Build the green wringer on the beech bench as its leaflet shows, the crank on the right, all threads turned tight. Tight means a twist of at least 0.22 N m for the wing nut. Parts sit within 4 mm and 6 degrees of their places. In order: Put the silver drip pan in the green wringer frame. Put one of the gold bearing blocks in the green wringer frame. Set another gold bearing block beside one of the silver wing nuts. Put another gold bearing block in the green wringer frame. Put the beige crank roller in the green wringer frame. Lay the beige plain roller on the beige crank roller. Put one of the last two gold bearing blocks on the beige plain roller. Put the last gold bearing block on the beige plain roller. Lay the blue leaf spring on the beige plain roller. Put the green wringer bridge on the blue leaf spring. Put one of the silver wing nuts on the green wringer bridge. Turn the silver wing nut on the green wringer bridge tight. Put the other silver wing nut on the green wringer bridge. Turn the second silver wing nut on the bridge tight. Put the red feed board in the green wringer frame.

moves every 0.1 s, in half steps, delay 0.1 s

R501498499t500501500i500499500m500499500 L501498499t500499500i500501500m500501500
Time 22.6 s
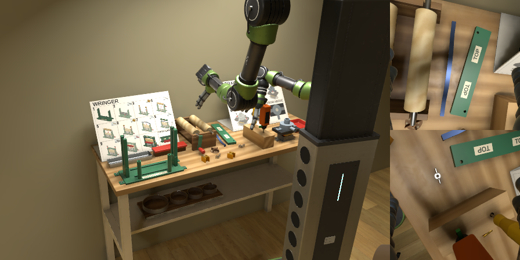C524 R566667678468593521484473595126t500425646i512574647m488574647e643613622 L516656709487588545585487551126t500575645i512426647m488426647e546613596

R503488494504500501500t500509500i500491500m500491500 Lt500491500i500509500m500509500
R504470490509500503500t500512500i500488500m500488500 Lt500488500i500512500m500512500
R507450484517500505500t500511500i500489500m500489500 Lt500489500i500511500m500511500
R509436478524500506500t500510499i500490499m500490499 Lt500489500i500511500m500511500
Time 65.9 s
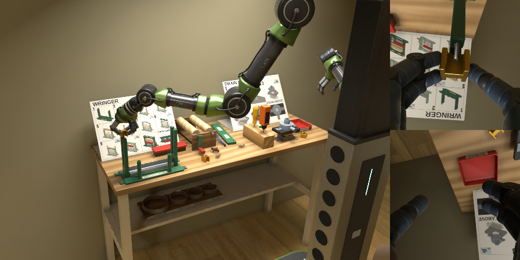C524 R675638713499593537405511470060t500461645i512538646m488538646e679617608 L421651594474583549412500452024t500520645i512479646m488479646e538608567

L503496501500502500500
L503498501499504498500
L503502501
L502506499
L502508499500502500500
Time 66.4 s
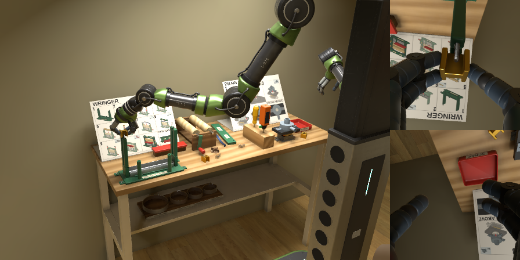C524 R675638713499593537405511470060t500461645i512538646m488538646e679617608 L421652594475584549412501453024t500520645i512479646m488479646e537607567

L502508499
L504508499
L504508499
L504506499
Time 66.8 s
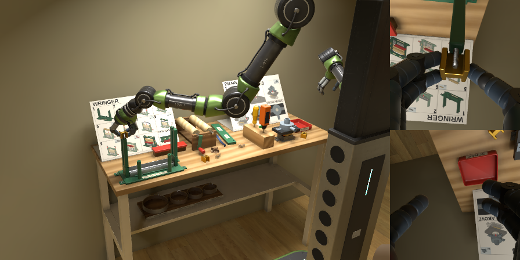C524 R675638713499593537405511470060t500461645i512538646m488538646e679617608 L421654594475584549411501454024t500520645i512479646m488479646e537607567

hold
hold
hold
L503512498
L503528498
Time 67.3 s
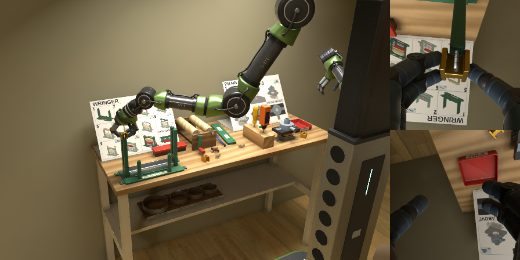C524 R675638713499593537405511470060t500461645i512538646m488538646e679617608 L421654595475584549411501454024t500520645i512479646m488479646e537607567

L505550497
L503566498
L503584498
L505596497
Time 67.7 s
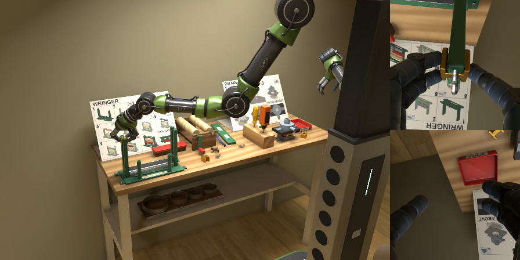C524 R675638713499593537405511470060t500461645i512538646m488538646e679617608 L421663595476584549411501454024t500521645i512479646m488479646e536607567

L505600497
L504594495498498501500
L504580495
L505564497
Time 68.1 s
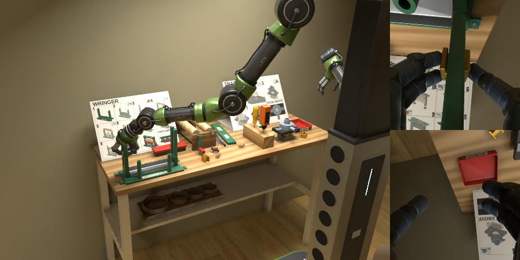C524 R675638713499593537405511470060t500461645i512538646m488538646e679617608 L421680595475584549411501454024t500521645i512479646m488479646e531604568

L505544497
L505526497
hold
L505504497
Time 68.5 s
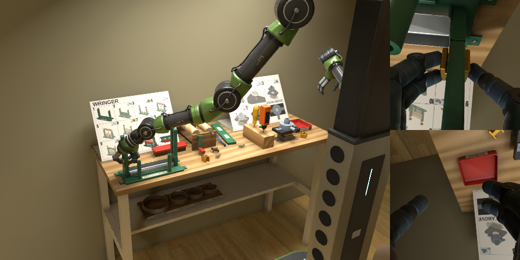C524 R675638713499593537405511470060t500461645i512538646m488538646e679617607 L421687595475584548411500454024t500521645i512479646m488479646e528602568

hold
hold
hold
L503496498500500500500
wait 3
L503496498
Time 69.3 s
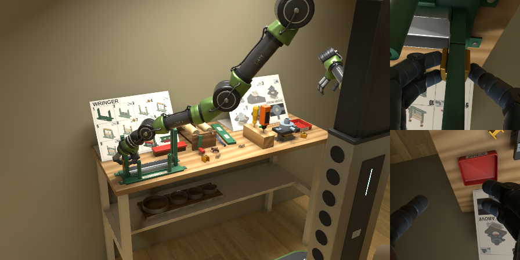C524 R675638713499593537405511470060t500461645i512538646m488538646e679617608 L421688595475584548411500454026t500522645i512478646m488479646e528602568

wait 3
Lt500491497i500507498m500509497
Lt500497499i500502499m500503499
Lt500501500i500499500m500499500
Lt500502500i500498500m500498500
Lt500503500i500497500m500497500
Lt500505500i500495500m500495500
Lt500506500m500495500
Li500496500
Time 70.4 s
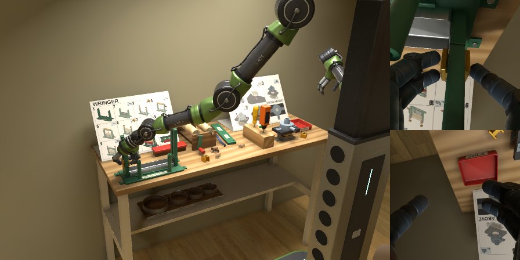C524 R675638713499593537405511470060t500461645i512538646m488538646e679617608 L421688594475584548411500454036t500527645i512474646m488474646e528602568

hold
Lm500499500
R499500498500498500500t500505500i500495500m500495500
R480500499498492501500 L504492495
R456500499496482501500i500495500m500495500 L506486488
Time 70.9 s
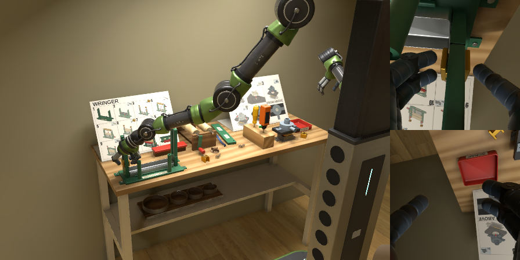C524 R675638713499593537406511469056t500463645i512536646m488536646e679617608 L421688594475584548411500454040t500529645i512472646m488472646e528602568

R428498498496470501500t500505500i500495500m500495500 L510476483
R407498499493460500500i500495500m500495500 L514466478
R391500500490450500500t500501500i500499500m500499500 L515452473
R381504500490442500500t500508499i500494499m500494499 L519442468
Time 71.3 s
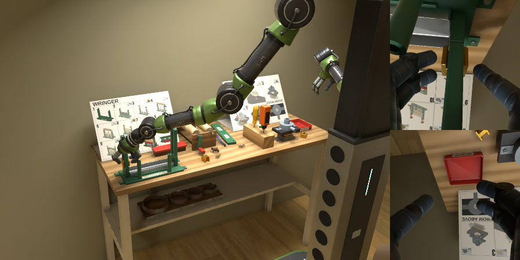C524 R662638712493594533412510453045t500468645i512531647m488531647e679617610 L423684592475584548411500454040t500529645i512472646m488472646e533605567

R376514500489436498500t500502500i500498500m500498500 L519438465
R376526500489432498500t500508499i500493499m500493499 L521440466
R382542501488430496500t500498501i500501501m500501501 L518448470
R386556501488428496500 L514458478
